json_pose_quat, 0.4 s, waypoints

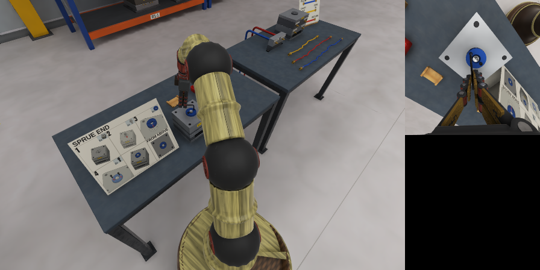R 617 -382 190, 10 9 -99, -66 75 0, 4. Camera 27 130 909, 41 -46 -79, -75 -66 0
{"arm": {"position": [0.617, -0.382, 0.190], "rotation": [0.062, -0.350, 0.934, 0.026], "gripper": 0.004}}

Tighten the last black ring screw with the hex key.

{"arm": {"position": [0.630, -0.404, 0.190], "rotation": [0.068, -0.128, 0.989, 0.009], "gripper": 0.000}}
